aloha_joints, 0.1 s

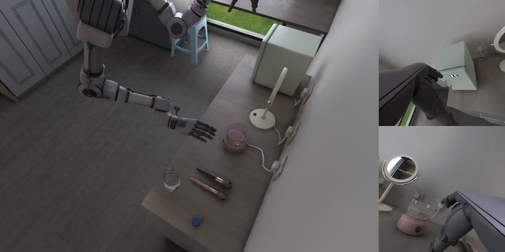R joints -30 -7 97 43 35 -32, 354 -299 84, 78 -25 -57, 45 -42 79, 96, tips 15 -13 123, 26 105 124, 5 106 125, -16 106 122, -40 102 103. L joints 34 -16 110 -16 -106 -6, 555 198 383, 0 0 -100, -100 0 0, 96, tips 15 12 123, 26 -105 124, 5 -106 125, -16 -106 122, -40 -102 103. Torso joints 589. Base. Camera 248 -839 930, 3 57 -82, 100 -5 0
[0.585, -0.276, 1.928, -0.287, -1.854, -0.100, 1.00, 0.015, 0.012, 0.123, 0.026, -0.105, 0.124, 0.005, -0.106, 0.125, -0.016, -0.106, 0.122, -0.040, -0.102, 0.103, -0.527, -0.129, 1.700, 0.748, 0.605, -0.561, 1.00, 0.015, -0.013, 0.123, 0.026, 0.105, 0.124, 0.005, 0.106, 0.125, -0.016, 0.106, 0.122, -0.040, 0.102, 0.103, 0.589, 0.000, 0.000, 0.000]

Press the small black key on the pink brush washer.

done
